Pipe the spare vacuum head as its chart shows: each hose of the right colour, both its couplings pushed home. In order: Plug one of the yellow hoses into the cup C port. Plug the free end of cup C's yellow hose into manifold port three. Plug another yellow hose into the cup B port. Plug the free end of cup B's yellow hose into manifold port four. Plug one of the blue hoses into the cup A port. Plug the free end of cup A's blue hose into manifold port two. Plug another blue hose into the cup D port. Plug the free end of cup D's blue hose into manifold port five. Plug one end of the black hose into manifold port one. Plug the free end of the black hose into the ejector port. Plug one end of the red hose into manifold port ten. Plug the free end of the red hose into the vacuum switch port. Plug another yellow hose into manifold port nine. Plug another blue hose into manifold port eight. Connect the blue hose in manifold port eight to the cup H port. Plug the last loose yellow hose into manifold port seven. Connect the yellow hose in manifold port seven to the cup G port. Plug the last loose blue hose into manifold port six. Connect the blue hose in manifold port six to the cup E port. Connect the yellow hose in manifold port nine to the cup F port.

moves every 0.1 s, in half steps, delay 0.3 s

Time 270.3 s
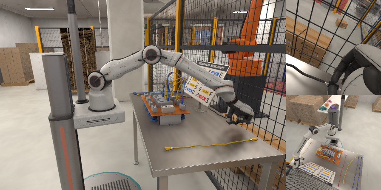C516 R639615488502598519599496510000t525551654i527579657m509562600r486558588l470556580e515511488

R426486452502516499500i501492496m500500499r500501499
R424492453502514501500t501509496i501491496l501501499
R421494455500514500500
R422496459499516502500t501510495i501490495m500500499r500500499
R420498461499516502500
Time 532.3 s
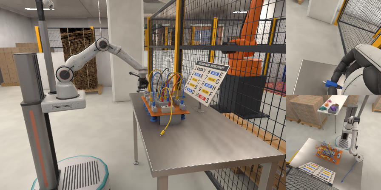C516 R486609672484598511518492598002t524549655i526579656m510564588r486561579l469560571e418492596

R436400485513488468500t505524487i504480488m500500501
R430398484513488468500t505523488
R426398483511488468500t507523488i498479488
R420396483511486468500i503479488
R420400483513484470500
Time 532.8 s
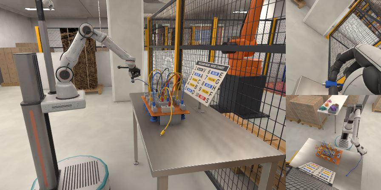C516 R472581669515596525502475597000t522550654i528578656m510564589r486561579l469560572e390468584

R420400481511482470500
R423404478511480468500
R434410477509478469500
R447420474506478471500
R468436474501478475500t505524487i504480489
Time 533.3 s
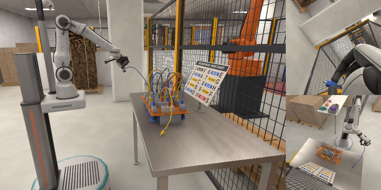C516 R452553664540583539479466592000t524550655i526578656m510564589r486561579l469560572e357459569

R488450471498478479500
R509460469493476481500
R525470464489476482500
R545482459484476483500
R562490451480476484500
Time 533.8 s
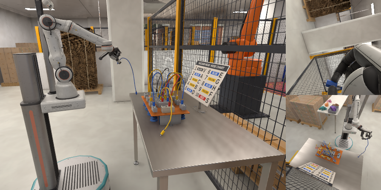C516 R445535657551570550453474584000t524550654i527579656m510564589r486561579l469560572e342460563

R579502442477476487500
R592510433475476486500
R598522429478482489500
R601532423482490491500
R596542420488500492500
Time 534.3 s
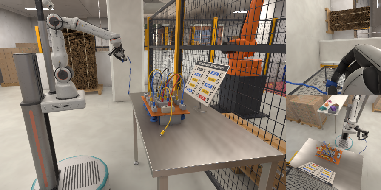C516 R460533646550570550434493575000t524550654i527578656m510564589r486561579l469560572e353459567

R591546416492506493500
R587552415497514495500t506525486
R583554416502520494500
R579558415504524493500
R576560412506526493500
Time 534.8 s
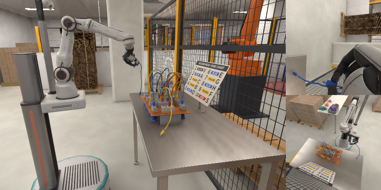C516 R488545623554571545432506573000t524550654i527579656m510564589r486561579l469560572e380463569

R571562414508528494500
R571562414508530494500
R562558422506530493500
R554552430506528495500
R541540445506524495500
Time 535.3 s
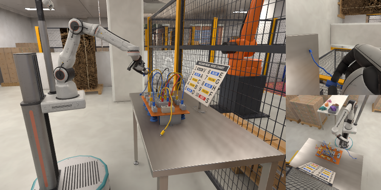C516 R509560600566565536450503587000t524550654i527579656m510564589r486561579l469560572e394468562

R528528460503518497500
R515516477501510498500
hold
Rt506524487i503481491
Rt506520489i502485493m500500499r499501499l500500499
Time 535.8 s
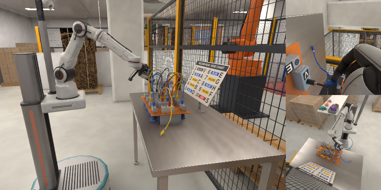C516 R519570588574562527466500594000t524550654i527579656m510564589r486561579l469560572e400472558

Rt506516492i501489496m500501497r499501498l500501498
Rt505513494i501492497m500500498l500500499
hold
R498498501t501511495i502490495m500499501r500500501l501499501
hold
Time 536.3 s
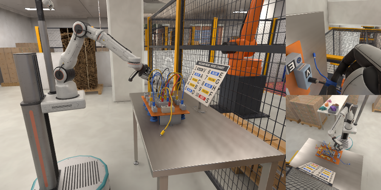C516 R520570587574562526467500594001t527550654i526580658m510565587r485562578l468561571e400472558

R498498501
hold
hold
hold
Rt500510496i502488494m500500501l501500501
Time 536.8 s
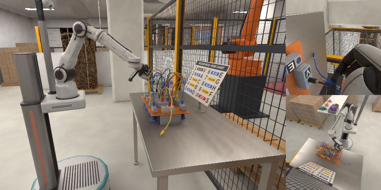C516 R520570587574562526467500594000t528551654i526581658m510564588r485562579l468560571e400472558

hold
hold
hold
hold
R501502496500510494500
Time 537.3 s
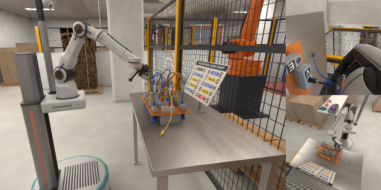C516 R520570587574562526467500594000t527551654i525581658m510564589r485562579l469560572e400472558

R505504491500520487500
R506506487499530483500t500512494i503486491
R509510482498538479500t501514493i504483490
R512512481496542478500t501516492i504481488
R512514481496540478500t501519491i503479487
R510516480495536480500t502521489i502477485
